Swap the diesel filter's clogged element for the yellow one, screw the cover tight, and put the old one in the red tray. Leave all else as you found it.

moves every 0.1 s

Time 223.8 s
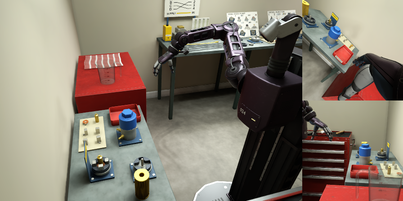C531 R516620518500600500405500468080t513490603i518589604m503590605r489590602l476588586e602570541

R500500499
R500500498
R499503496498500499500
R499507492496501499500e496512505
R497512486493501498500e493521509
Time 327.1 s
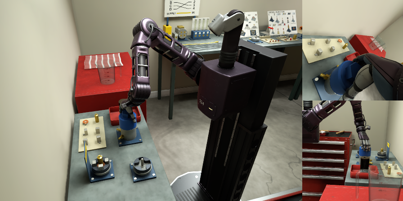C531 R471644449500600500440500580074t504495604i522582605m504582605r489577602l477576591e492554478

R500500499501503499500t498499499i500501500m502502500r501503500l500501499
R501500499501501500500t499496498i500503500m502504500r501505500l500503499
R501500499500499500500t501493497i500505500m501510499r500510500l500508497
R501500499500498500500t508483492i498519492m499516494r500520494l499522487
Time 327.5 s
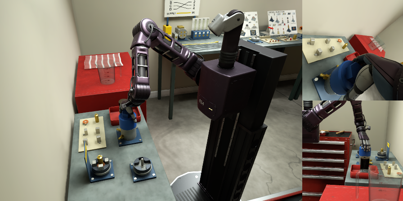C531 R470644449500600500441500580080t502491602i522586605m506587605r490583602l477578591e492554478

R501498500500497500500t507486494i497515492m498513494l499519488
R501492500500493500500t507494498i496510494
R501483499500486500500t506500501e509487512
R501471499500476500500i498500500e515480524
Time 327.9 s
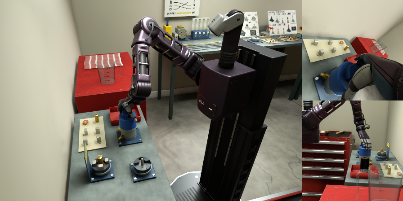C531 R470641448500600500433500574080t510479598i519600598m504600599r490599596l476597579e493552480

R502462500500467500500t502500500i499499500e518478537
R503460501500461500500t498500499e518482547
R503464501500459500500t500500499
R503471500500458500500e506506559
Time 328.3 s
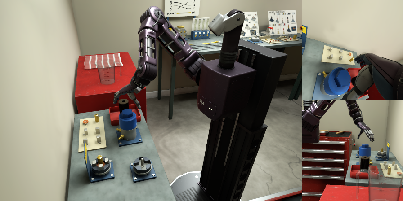C531 R471626449500600500405500533080t511480598i518599598m504600599r490600596l476597579e500545497

R504476500500459500500e497523562
R504478501500459500500e493535562
R503479502500461500500e496536555
R503482501500465500500e498532543
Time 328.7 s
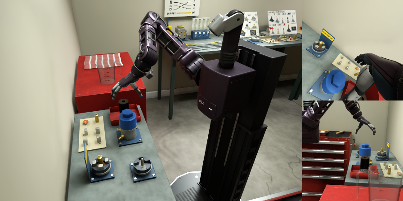C531 R472617449500600500403500478080t513480597i518599598m504600599r490600596l476597579e499556521

R503485500500471501500e499528531
R503490499500480501500e499520520
R502494499500488500500
R501497499
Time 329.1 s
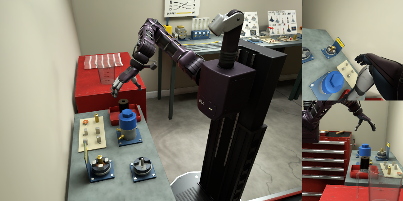C531 R473613450499600500414499450080t513480597i518599598m504600599r490600596l476597579e499564529

R501499499500498500500
hold
hold
hold
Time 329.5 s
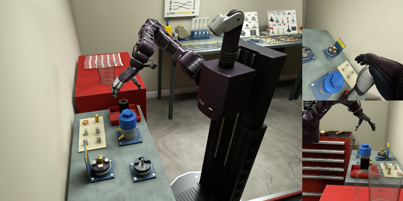C531 R473613450499600500415499448080t513480597i518599598m504600599r490600596l476597579e499564530

hold
hold
hold
hold
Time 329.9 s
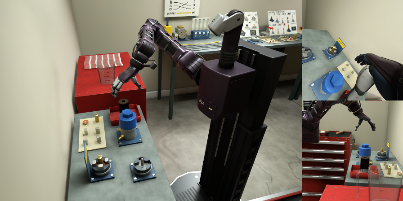C531 R473613450500600499415499448080t513480597i518599598m504600599r490600596l476597579e499564530

hold
hold
hold
hold
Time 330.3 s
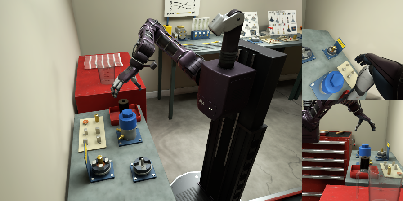C531 R473613450500600499415499448080t513480597i518599598m504600599r490600596l476597579e499564530

done
